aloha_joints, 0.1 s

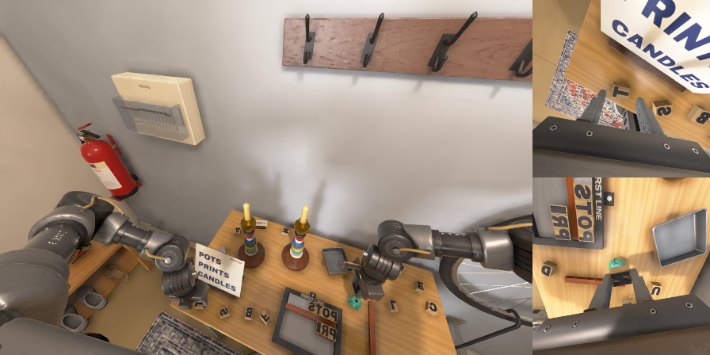R joints 76 35 -115 107 -62 -21 62, 420 -252 115, 0 -1 -100, 99 15 0, 33. L joints 64 46 -122 118 -48 -39 -19, 290 302 54, 0 0 -100, 15 -99 0, 52. Torso joints 932. Base. Camera 133 16 822, 75 15 -65, 19 -98 0
[1.110, 0.801, -2.132, 2.059, -0.846, -0.673, -0.334, 0.47, 1.328, 0.608, -2.005, 1.874, -1.078, -0.361, 1.076, 0.30, 0.932, 0.000, 0.000, 0.000]

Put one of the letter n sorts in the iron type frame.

[1.109, 0.802, -2.131, 2.058, -0.845, -0.672, -0.336, 0.47, 1.275, 0.453, -1.978, 1.925, -1.158, -0.426, 1.388, 0.00, 0.932, 0.000, 0.000, 0.000]
